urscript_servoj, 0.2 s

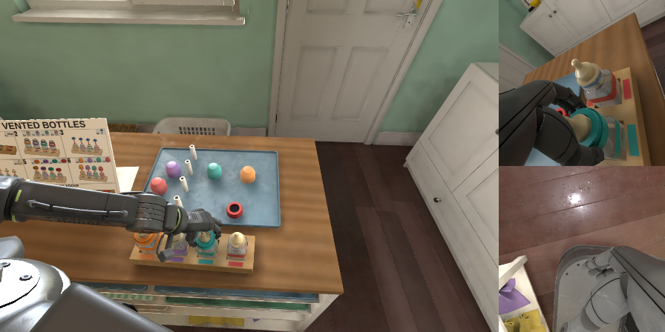R joints 0 27 -72 35 -27 11 -128, 181 -242 505, 47 69 -56, -40 -40 -83, 81, tips 13 -10 103, 18 89 104, 3 90 105, -11 90 102, -24 88 86. L joints 48 80 -93 127 32 -28 34, 344 245 866, -2 2 -100, -77 64 3, 47, tips 13 -11 104, 20 -70 105, 4 -70 105, -8 -33 49, -18 -34 44. Torso joints 800. Base. Head 22 48. Camera 123 29 1469, 62 25 -74, 38 -93 0
servoj([0.0071, 0.4635, -1.2583, 0.6063, -0.4773, 0.1996, -2.2395]) # right
rq_move(0) # right
set_thumb([0.013, -0.010, 0.103]) # right
set_index([0.018, 0.089, 0.104]) # right
set_middle([0.003, 0.090, 0.105]) # right
set_ring([-0.011, 0.090, 0.102]) # right
set_little([-0.024, 0.088, 0.086]) # right
servoj([0.8332, 1.3950, -1.6312, 2.2181, 0.5522, -0.4910, 0.5884]) # left
rq_move(107) # left
set_thumb([0.013, -0.011, 0.104]) # left
set_index([0.020, -0.070, 0.105]) # left
set_middle([0.004, -0.070, 0.105]) # left
set_ring([-0.008, -0.033, 0.049]) # left
set_little([-0.018, -0.034, 0.044]) # left
set_torso([0.800])
set_base([0.000, 0.000, 0.0000])
set_head([0.3857, 0.8376])

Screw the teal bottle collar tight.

servoj([0.0078, 0.4688, -1.2652, 0.6168, -0.4773, 0.1932, -2.2327]) # right
servoj([1.0591, 1.3463, -1.7790, 2.0385, 1.6376, -0.4796, -0.7696]) # left
rq_move(154) # left
set_thumb([0.015, -0.035, 0.099]) # left
set_index([0.019, -0.057, 0.104]) # left
set_middle([0.004, -0.056, 0.102]) # left
set_little([-0.018, -0.034, 0.043]) # left
set_base([0.000, 0.000, 0.0004])
set_head([0.3878, 0.8378])
